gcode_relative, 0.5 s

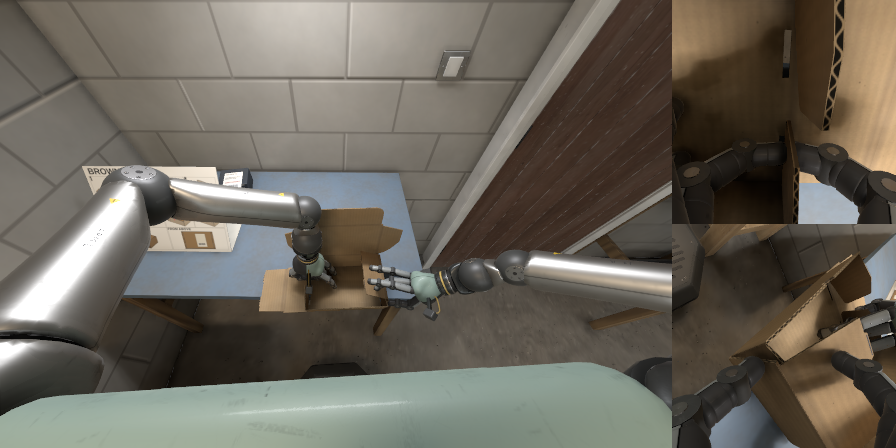R 347 -164 75, 4 78 -63, 37 57 73, 51, tips 0 -24 144, 23 98 133, 0 45 147, -23 100 131. L 440 65 19, -1 6 -100, 4 100 6, 0, tips 0 11 129, 23 -81 144, 0 -5 130, -23 -82 143. Base. Head -3 52. Camera 127 -4 707, 62 -3 -79, -5 -100 0

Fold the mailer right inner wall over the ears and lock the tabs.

T1 G91 G1 X-8.4 Y1.8 Z-1.2 A1.2 B10.5 C-9.6 S27.8
T1 M100 (thumb) 0.0 -1.8 0.7
T1 M100 (index) 0.0 -3.0 3.4
T1 M100 (middle) 0.0 -7.7 -0.1
T1 M100 (ring) 0.0 -2.5 2.1
